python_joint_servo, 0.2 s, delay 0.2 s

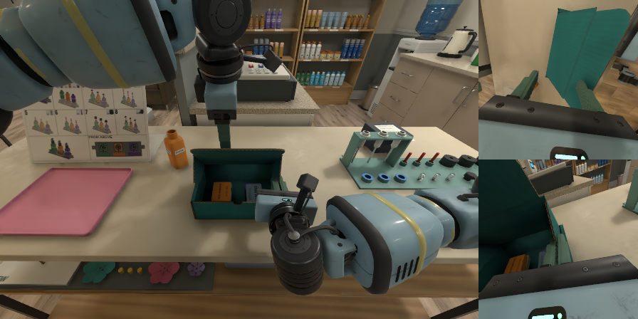R joints 118 28 -105 128 1 -101 107, 557 -92 898, 97 -4 -22, -5 -100 -5, 2. L joints 144 13 -87 79 95 -95 -23, 580 30 1029, 25 0 -97, -97 -2 -25, 75. Torso joints 312. Base. Camera 229 0 1225, 78 0 -62, 0 -100 0
right.servo_j([2.055, 0.493, -1.829, 2.226, 0.011, -1.756, 1.863])
right.gripper.move(0.002)
left.servo_j([2.510, 0.226, -1.525, 1.372, 1.659, -1.657, -0.401])
left.gripper.move(0.075)
torso.move(0.312)
base.move(0.000, 0.000, 0.000)

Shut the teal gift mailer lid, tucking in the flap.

right.servo_j([2.052, 0.491, -1.827, 2.218, 0.020, -1.756, 1.862])
right.gripper.move(0.000)
left.servo_j([2.486, 0.264, -1.552, 1.496, 1.660, -1.618, -0.314])
left.gripper.move(0.068)
torso.move(0.313)
